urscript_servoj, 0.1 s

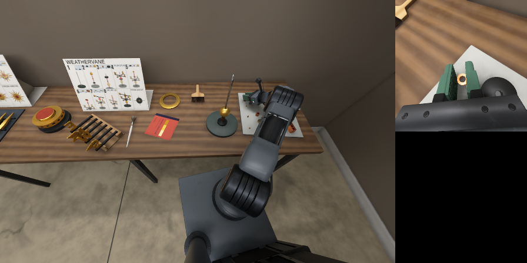R joints 43 68 66 75 57 56, 616 -310 47, 74 42 -53, 50 -87 0, 17. Torso joints 464. Base. Camera 8 151 717, 52 -12 -84, -22 -98 0
servoj([0.7509, 1.1850, 1.1480, 1.3163, 0.9948, 0.9693])
rq_move(208)
set_torso([0.464])
set_base([0.000, 0.000, 0.0000])

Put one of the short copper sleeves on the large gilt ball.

servoj([0.7510, 1.1716, 1.1562, 1.3132, 0.9962, 0.9750])
rq_move(255)
